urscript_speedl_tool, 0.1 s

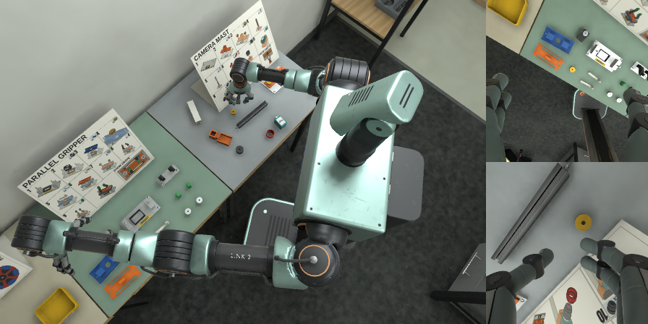R 27 1357 769, 0 100 0, -100 0 4, 30, tips 0 -24 145, 12 23 147, -12 23 147. L -441 1025 107, 0 100 0, 23 0 97, 126, tips 0 75 145, 12 -74 147, -12 -74 147. Base. Camera 1434, 3 94 33, 100 -3 0

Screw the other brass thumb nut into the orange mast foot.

speedl(in_tool([0.071, 0.083, 0.036, 0.01, 0.00, -0.46]), a=5) # right
rq_move(193) # right
set_thumb([0.000, 0.000, 0.000]) # right
set_index([0.000, 0.000, 0.000]) # right
set_middle([0.000, 0.000, 0.000]) # right
speedl(in_tool([0.002, -0.005, 0.002, 0.00, 0.00, 0.00]), a=5) # left
rq_move(0) # left
set_thumb([0.000, 0.000, 0.000]) # left
set_index([0.000, 0.000, 0.000]) # left
set_middle([0.000, 0.000, 0.000]) # left
set_base([0.000, 0.000, 0.00])
